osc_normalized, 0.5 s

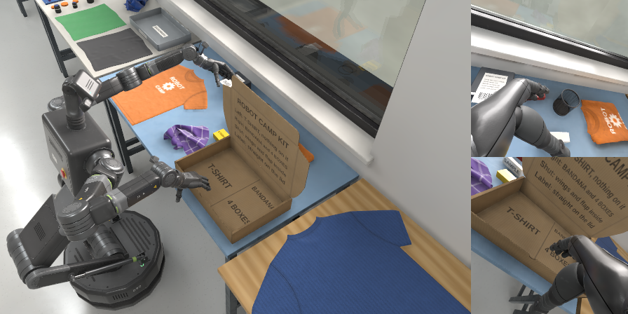R 287 -433 157, 0 1 -100, 100 0 0, 96, tips 15 -12 123, 21 106 124, 4 106 125, -13 107 122, -28 104 102. L 769 -27 222, 0 -81 -59, -97 -14 19, 96, tips 15 12 123, 21 -106 124, 4 -106 125, -13 -107 122, -28 -104 102. Base. Camera -168 -1282 1385, 42 53 -74, 79 -62 1

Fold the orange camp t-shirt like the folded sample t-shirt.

[0.002, 0.011, 0.004, 0.000, 0.000, 0.000, -1.00, 0.000, 0.000, 0.000, 0.000, 0.000, 0.000, 0.000, 0.000, 0.000, 0.000, 0.000, 0.000, 0.000, 0.000, 0.000, 0.002, 0.011, -0.001, 0.000, 0.000, 0.000, -1.00, 0.000, 0.000, 0.000, 0.000, 0.000, 0.000, 0.000, 0.000, 0.000, 0.000, 0.000, 0.000, 0.000, 0.000, 0.000, 0.162, 0.652, -0.027]
